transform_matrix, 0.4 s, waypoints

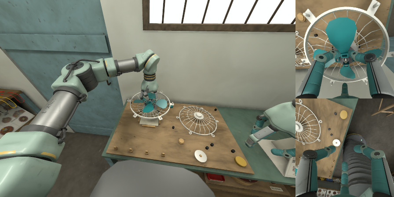R 306 -324 288, 0 0 -100, -98 21 0, 54, tips 0 -35 146, 31 18 146, -31 18 147. L 550 56 200, -3 -2 -100, -41 91 -1, 80, tips 0 17 146, 14 -10 147, -95 -55 130. Base. Camera 110 9 594, 76 10 -64, 13 -99 0
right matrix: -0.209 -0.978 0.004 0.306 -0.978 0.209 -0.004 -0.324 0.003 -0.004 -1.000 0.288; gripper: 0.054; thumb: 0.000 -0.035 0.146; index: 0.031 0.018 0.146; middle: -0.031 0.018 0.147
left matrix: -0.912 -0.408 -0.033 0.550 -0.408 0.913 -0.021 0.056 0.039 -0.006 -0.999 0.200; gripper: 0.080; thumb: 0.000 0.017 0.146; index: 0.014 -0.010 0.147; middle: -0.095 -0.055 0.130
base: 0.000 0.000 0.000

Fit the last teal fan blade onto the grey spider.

right gripper: 0.055
left matrix: -0.912 -0.409 -0.033 0.549 -0.409 0.912 -0.021 0.057 0.039 -0.006 -0.999 0.190; gripper: 0.065; thumb: 0.000 0.011 0.144; index: 0.007 -0.003 0.143
